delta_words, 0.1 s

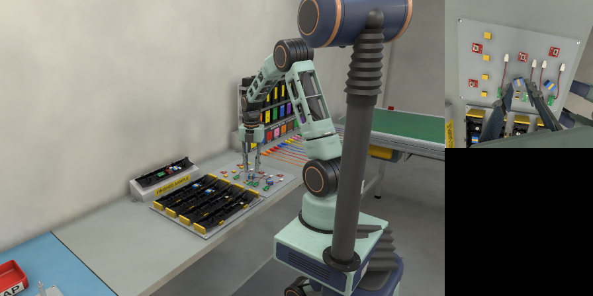R 104 588 1251, 0 100 0, 95 0 -30, 32. Base. Camera 1448, -1 37 93, 100 3 0

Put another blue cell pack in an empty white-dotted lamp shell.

R down 7 B500500500
